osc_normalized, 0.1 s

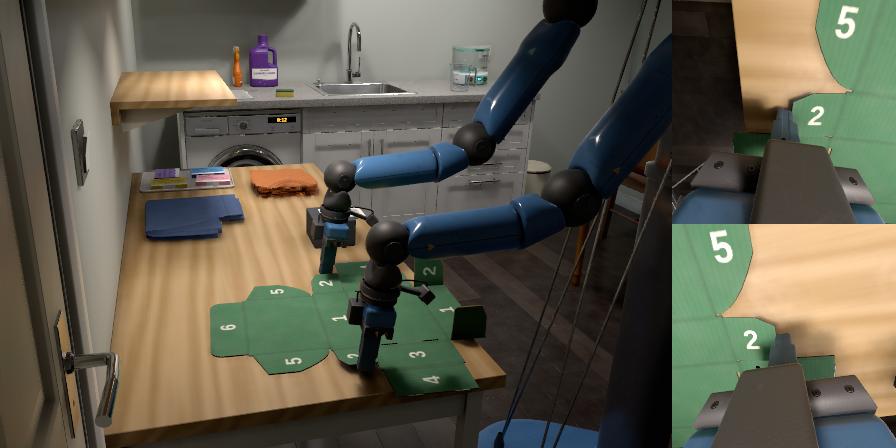R 626 -195 24, 14 -1 -99, 6 -100 1, 0. L 631 203 23, 14 0 -99, -9 -100 -2, 0. Base. Camera 880 1118 626, -19 -92 -34, -98 20 1

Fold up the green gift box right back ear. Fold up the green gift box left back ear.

[-0.004, 0.022, 0.047, 0.009, -0.071, -0.066, 1.00, -0.006, -0.020, 0.046, -0.002, -0.076, 0.065, 1.00, 0.000, 0.000, 0.000]
